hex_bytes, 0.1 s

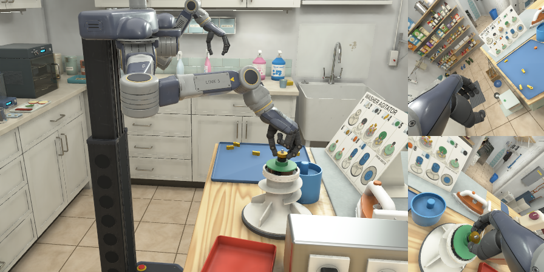R 224 414 1007, -1 100 0, 97 1 -26, 22, tips 16 29 124, 24 65 125, 7 67 125, -10 40 58, -21 39 53. L 61 229 1783, 0 100 0, -99 0 10, 40, tips 15 -19 124, 21 -74 125, 4 -75 125, -12 -75 122, -27 -77 109. Base. Camera 635, 0 34 94, 100 0 0

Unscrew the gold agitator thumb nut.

7F97FE8027F880261AEDD8008008008008008008008008008008008008008008007FD7FB80280080080094E800800800800800800800800800800800800800800800800800800
